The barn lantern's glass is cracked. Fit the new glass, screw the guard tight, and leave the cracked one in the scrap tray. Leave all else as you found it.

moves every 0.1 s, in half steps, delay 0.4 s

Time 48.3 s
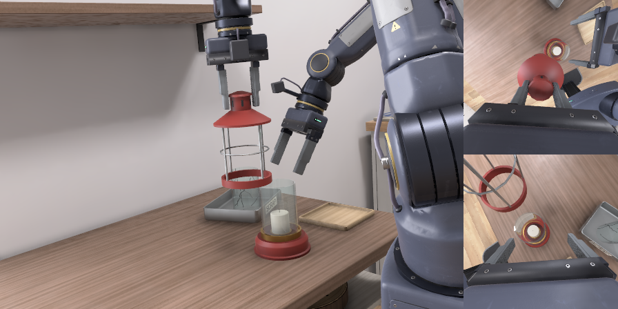C511 R526557507454588486472500596110e612456501 L506520480500600500599500514047e555451418

R534482587502528500500 L525510524502504500500
R530484578502526500500 L514510512
R523486561500520500500 L504506501
R515490540500512500500
R509496517502506500500
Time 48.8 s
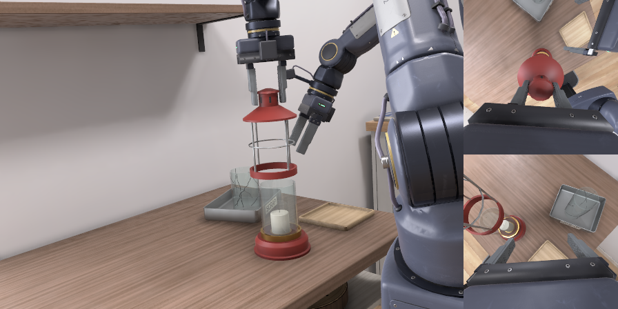C511 R536552533452588499499501600110e620456502 L519521495500600500600500509047e560456428

hold
R499498496
hold
R499498496
hold
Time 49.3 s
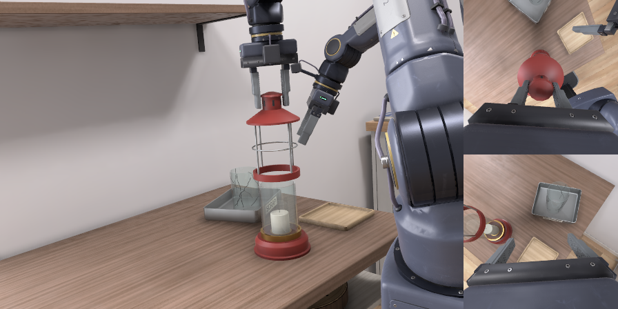C511 R541550545452588506512500599110e622456502 L520523496500600500600500508047e561457429

R499498494 L499498496
hold
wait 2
L499522492500494500500
L498548488500484500500
R499498496 L500572490500476500500
